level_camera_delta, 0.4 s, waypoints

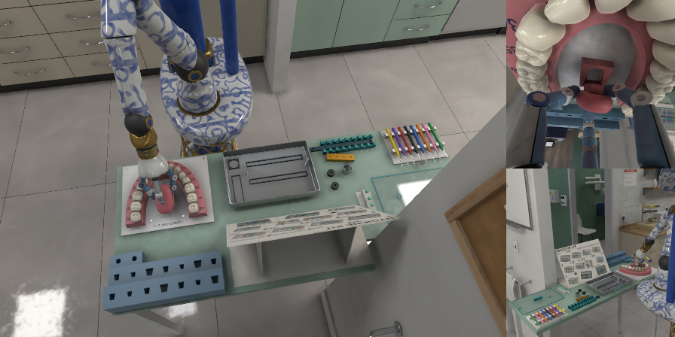R -281 966 451, 12 87 -48, 97 -21 -15, 34, tips 0 -26 146, 24 14 146, -19 7 143. Base. Camera 1030, 0 87 50, 100 0 0

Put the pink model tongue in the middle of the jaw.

R499503495498497498486t500509496i491493496m506496497 B500500500
